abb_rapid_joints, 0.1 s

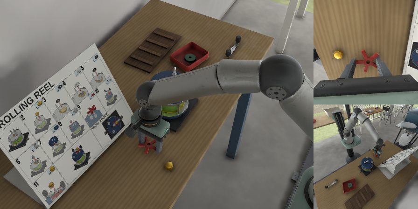R joints -22 36 -12 91 9 54 100, 589 130 41, 0 0 -100, 100 -5 0, 53. Torso joints 433. Camera 195 784 1056, 34 -59 -74, -87 -50 1
MoveAbsJ [-21.9,36.5,-12.4,90.7,9.2,53.9,99.6], vmax, fine, tool0;
g_MoveTo 52.7;
Set_torso [432.7];

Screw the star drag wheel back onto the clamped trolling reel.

MoveAbsJ [-19.3,33.3,-10.6,88.9,6.9,58.6,89.8], vmax, fine, tool0;
g_MoveTo 13.4;
